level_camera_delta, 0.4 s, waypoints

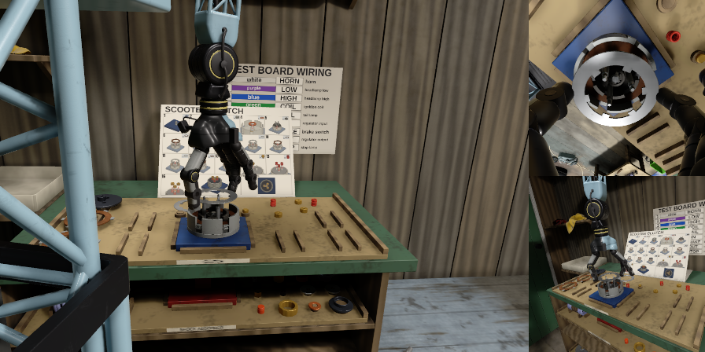R -101 283 836, 1 100 2, 59 -2 80, 98, tips 0 -63 176, 30 100 173, 0 58 178, -30 101 173. Camera 405, 1 28 96, 100 -4 0

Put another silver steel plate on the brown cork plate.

R498515500499500500486t500505500i500500500m500492500r500500500
